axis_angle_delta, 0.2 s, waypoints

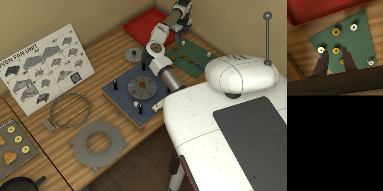R 831 -154 119, -1 0 -100, 33 -94 0, 31. Base. Camera -236 426 1311, 53 -18 -83, -32 -95 0

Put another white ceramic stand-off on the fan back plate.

position: 3.3 -3.6 -2.8; rotation: -0.07 -0.18 0.98 2.6
base: 0.0 0.0 0.0
